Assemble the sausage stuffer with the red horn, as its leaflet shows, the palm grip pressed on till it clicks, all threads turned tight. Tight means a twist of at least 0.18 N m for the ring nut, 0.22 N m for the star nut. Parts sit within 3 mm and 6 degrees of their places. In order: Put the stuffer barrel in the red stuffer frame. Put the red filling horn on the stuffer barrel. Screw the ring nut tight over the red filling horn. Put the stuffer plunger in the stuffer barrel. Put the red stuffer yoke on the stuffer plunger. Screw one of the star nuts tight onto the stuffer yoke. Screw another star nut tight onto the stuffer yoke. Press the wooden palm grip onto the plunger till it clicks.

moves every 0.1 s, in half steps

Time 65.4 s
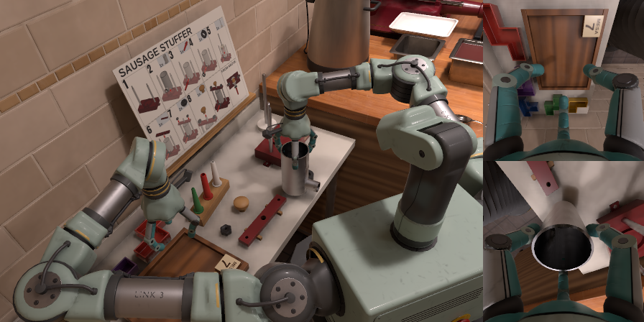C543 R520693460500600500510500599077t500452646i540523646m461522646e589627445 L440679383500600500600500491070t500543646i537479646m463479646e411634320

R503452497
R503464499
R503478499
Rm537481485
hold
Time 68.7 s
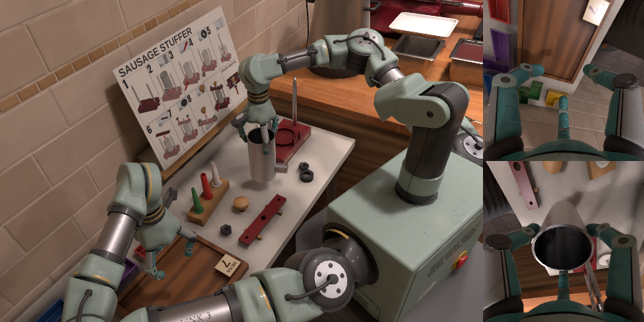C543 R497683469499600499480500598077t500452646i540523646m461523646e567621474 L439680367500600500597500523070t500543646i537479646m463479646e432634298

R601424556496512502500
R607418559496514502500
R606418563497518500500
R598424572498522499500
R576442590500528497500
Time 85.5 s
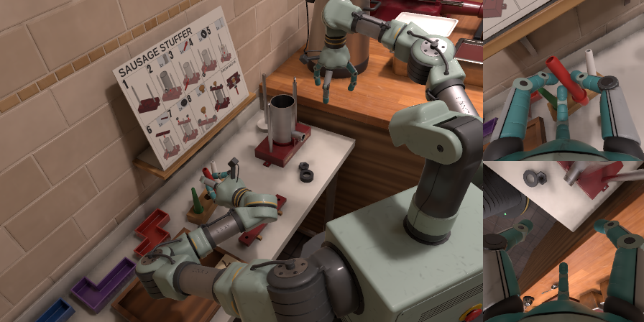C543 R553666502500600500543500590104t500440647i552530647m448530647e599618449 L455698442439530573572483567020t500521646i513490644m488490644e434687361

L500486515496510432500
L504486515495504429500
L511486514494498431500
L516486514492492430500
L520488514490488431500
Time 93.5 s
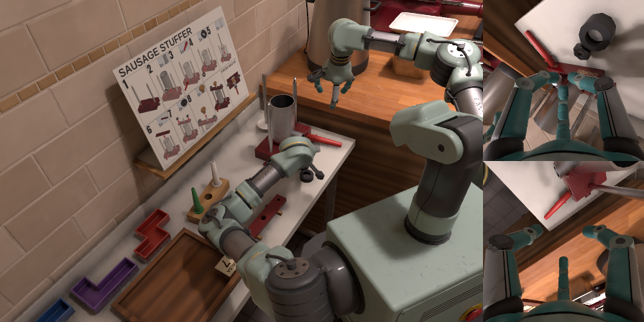C543 R555675508496596529509472595066t500458647i535520647m465520647e614622451 L527709477517567572461572443017t500517646i514491646m486492646e466691392

R506536511541444488500t500512500i496497500m504497500 L414484401473484512500
R505532509538444484500t500505500i496497500m504498500 L414482401472486509500
R506532507537442482500t500502499i496498499m504498499 L412484400471486506500
R506528505534442478500t500510497i485491496m515491496 L412484400472488505500
R507526503533442476500t500504499i496498499m504498499 L413486398470490504500
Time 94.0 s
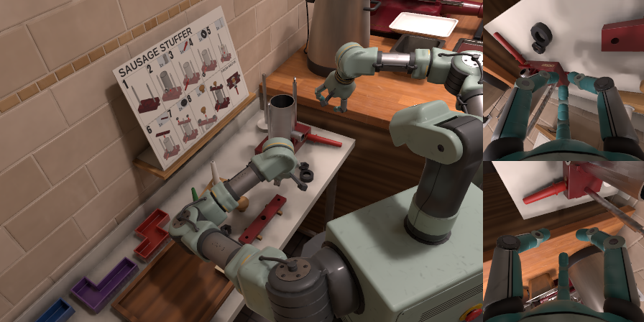C543 R556683511491585551465449579040t500470645i523514645m476514645e625631451 L508707456507580559464557426017t500517646i514491646m486492646e451683385

R505524503530444472500t500510497i489494496m511494496 L414484399470490504500
R504524500528444469500t500495502i506504502m494504502 L414486399471492502500
R503522497524444467500t500495502 L414486399471492502500
R503520495521444464500 L414486399471492500500
R503518495518444462500i504502501 L414484399471494500500
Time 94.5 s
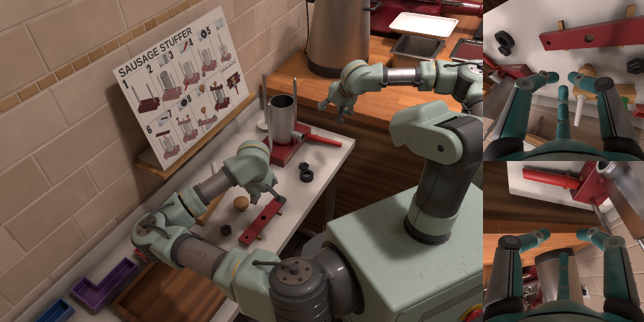C543 R557688511486578562426451546048t500468647i527516646m473516646e631637451 L490705435502591542468540414017t500517646i514491646m486492646e434670373

R503518493515446458500 L415484397471494500500
R503520493510446458500 L415486397472496498500
R503520493507446457500 L416486400472496498500e452466408
R503520493502444457500 L419486403472496498500
R502520492500444456500 L424486408474498499500
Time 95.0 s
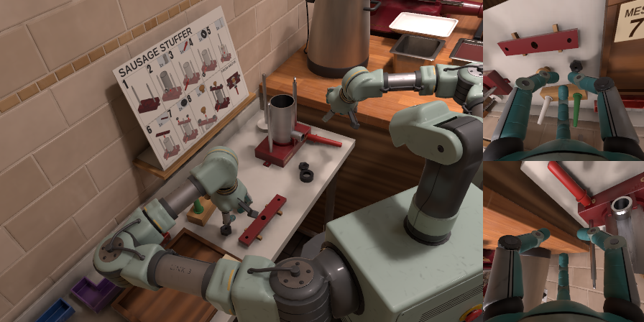C543 R557693510486579560403476507049t500467647i528517646m472517646e632639451 L471702413502597523471523407017t500517646i514491646m486492646e422661353

R502522492496444456500 L437488422478498499500
R501524494493444457500e480496504 L452490441485498500500
R503524495488444459500 L474494466
R502526496485444460500 L488496483496500500500
R502528496482444463500
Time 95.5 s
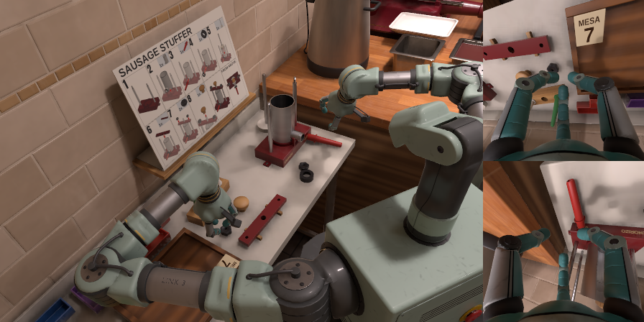C543 R557699509488587548406506467050t500467647i528517646m472517646e629639452 L463701404502599515472515405017t500517646i514491646m486492646e419657341

R501534498478444466500
R501536498477442469500
R502538501473442472500
R502540501469440477500
R501542503467442480500
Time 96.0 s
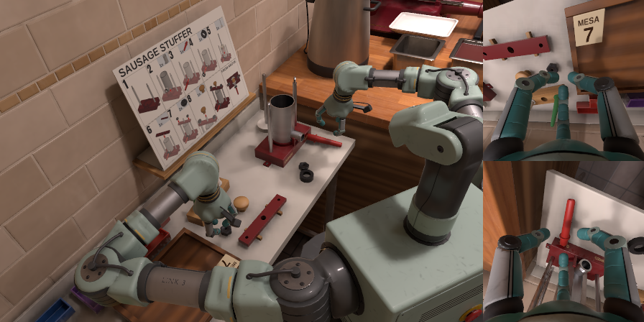C543 R557707509492596525430513429050t500467647i528517646m472517646e622643454 L463701404502599515472515405017t500517646i514491646m486492646e419656341

R501542503467446485500
R500540504472452489500
R502532505477462492500
R503524503482472496500
R502512501490482498500
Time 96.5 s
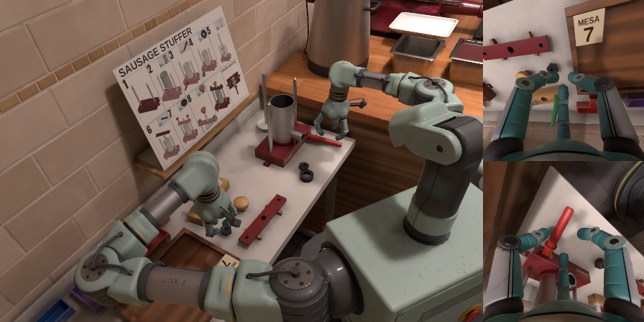C543 R557715510494600505454502411050t500467647i528517646m472517646e610650455 L463701404502599515472515405017t500517646i514491646m486492646e419656341

R503506497494490499500
hold
hold
hold
R501498498
hold
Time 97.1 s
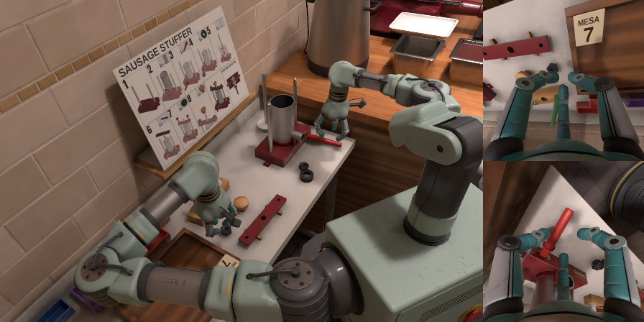C543 R557716510494600502458499409050t500467647i528517646m472517646e608651455 L463701404502599515472515405017t500517646i514491646m486492646e419656341

L504498500
hold
hold
hold
hold
R503512497503500503500
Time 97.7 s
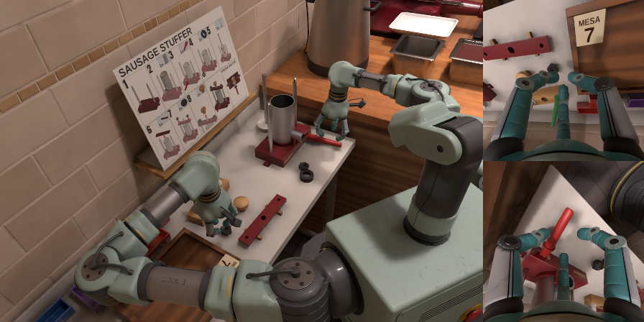C543 R557716510494600502458500409050t500467647i528517646m472517646e608651455 L463701404502599515472515405017t500517646i514491646m486492646e419656342

R503528499504500506500
R503546499503500508500
R500550500
R502544501
R500532500
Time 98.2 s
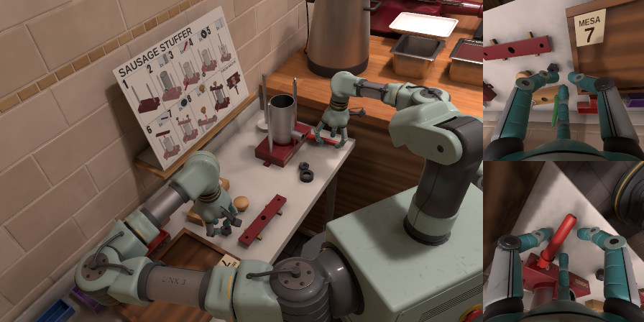C543 R557725510490599504458499409050t500467647i528517646m472517646e609657455 L463701404502599515472515405017t500517646i514491646m486492646e419656342

R499518497502500501500
R499508497 L503498499
hold
hold
R502498496
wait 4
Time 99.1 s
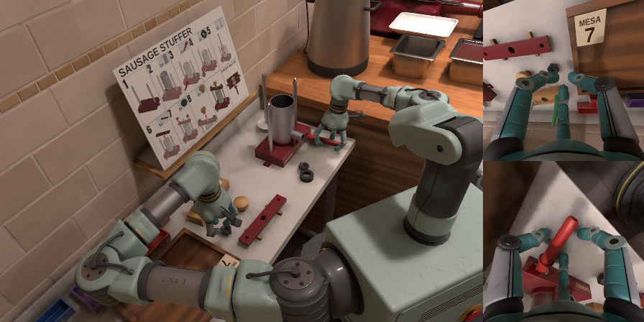C543 R557728510490599504458500409050t500467647i528517646m472517646e609658454 L464701404502599515472515405017t500517646i514491646m486492646e419657342

hold
R501496498
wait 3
R502496496t500504500i497498500m503498500
Rt500512500i490494500m510494500
R502494496t500512500i490494500
Rt500512500i490494500m510494500
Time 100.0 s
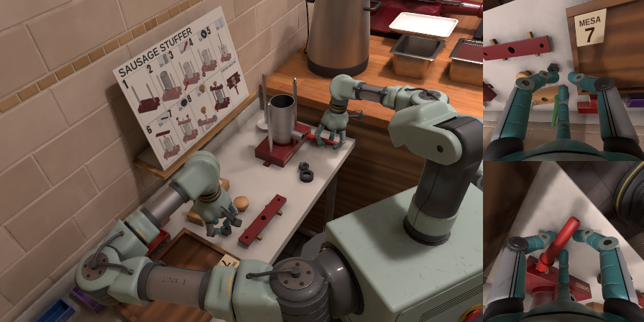C543 R557727510490599504458500409033t500477647i522513647m479513647e609658454 L464701404502599515472515405017t500517646i514491646m486492646e419657342

Rt500502499i497498499m503498499
Rt500504497i495497497m505496497
Rt500508496i492494495m508494495
Rt500509496
Rt500509497i492494497m508494497
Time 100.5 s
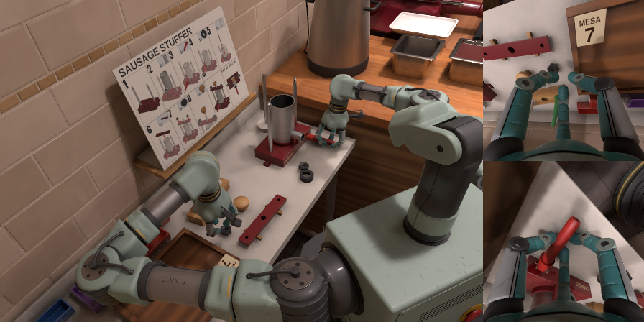C543 R557727510490599504458500409022t500479646i515510644m485511645e609658454 L464701404502599515472515405017t500517646i514491646m486492646e419657342

Ri494495497
hold
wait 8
R502486496
R502472496
R503460499
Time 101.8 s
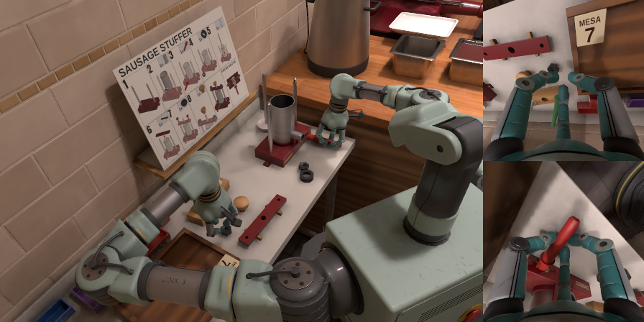C543 R557726510490599504458500409019t500479646i512510644m487510645e609657454 L464701404502599515472515405017t500517646i514491646m486492646e419657342

R503458497
R503464497e496478500
R502470496
R501478498
R502486496
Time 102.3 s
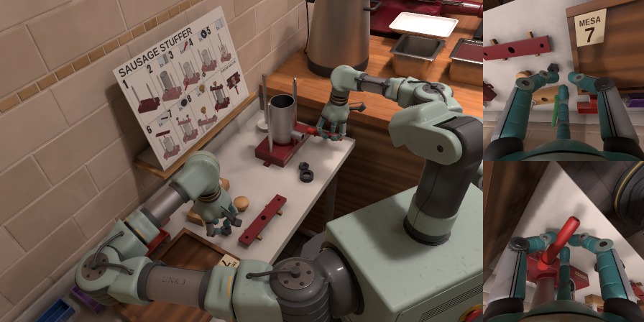C543 R557719510490599504458500409019t500479646i512510644m488510645e610653455 L464701404502599515472515405017t500517646i514491646m486492646e419656342

hold
hold
hold
R498492479498510499500
R495488458495520497500
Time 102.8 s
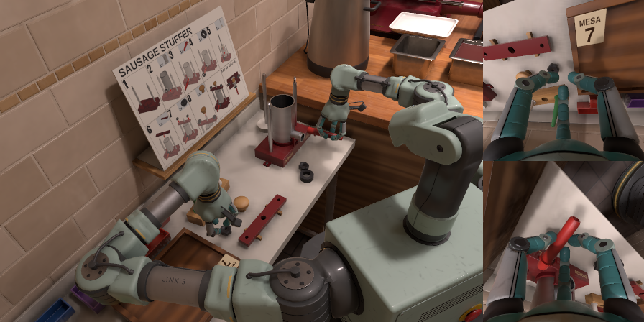C543 R557718510490599504457500410019t500479646i512510644m488510645e610652455 L464701404502599515472515405017t500517646i514491646m486492646e419657342

R494482427491532496500
R492478406490536493500
R489474405493526492500
R481474416499512493500
R479478440503500495500
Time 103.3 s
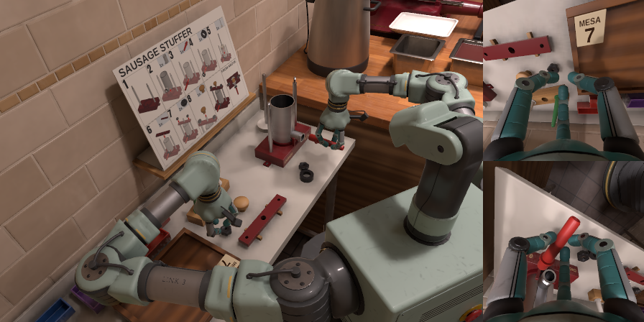C543 R554714491495600502440499420019t500479646i512510644m488510645e617646454 L464701404502599515472515405017t500517646i514491646m486492646e419656342

R479482460503494497500
R484486477503492499500
R490490489
hold
hold
hold
